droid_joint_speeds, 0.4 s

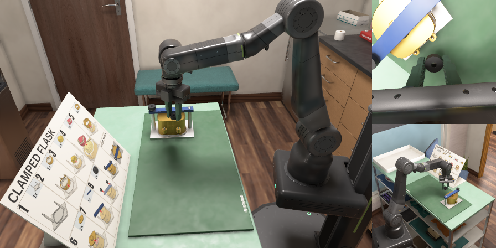R joints -15 27 73 0 79 -53, 562 63 126, 1 0 -100, -92 38 -1, 29. Torso joints 329. Base. Camera 353 864 652, 17 -81 -56, -98 -19 -2

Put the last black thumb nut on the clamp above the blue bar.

[0.17, -0.12, 0.10, 0.00, 0.04, -2.07, 1.00, 0.000, 0.000, 0.000, 0.000]
